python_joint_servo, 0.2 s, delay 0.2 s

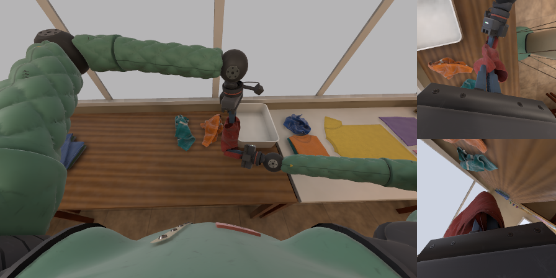R joints 50 66 -95 130 -84 -9 88, 525 -114 178, 42 88 -23, -70 14 -70, 4. L joints 94 24 -93 121 94 -80 -17, 550 -102 389, -6 -12 -99, -91 41 1, 4. Torso joints 842. Base. Head 0 52. Camera 138 -4 793, 61 0 -79, 0 -100 0
right.servo_j([0.867, 1.156, -1.663, 2.261, -1.463, -0.166, 1.529])
right.gripper.move(0.004)
left.servo_j([1.637, 0.415, -1.620, 2.117, 1.649, -1.389, -0.301])
left.gripper.move(0.004)
torso.move(0.842)
base.move(0.000, 0.000, 0.000)
head.move(0.000, 0.908)

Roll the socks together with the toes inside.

right.servo_j([0.841, 1.157, -1.631, 2.259, -1.475, -0.146, 2.003])
right.gripper.move(0.000)
left.servo_j([1.633, 0.410, -1.638, 2.116, 1.634, -1.373, -0.301])
left.gripper.move(0.002)
head.move(0.002, 0.907)
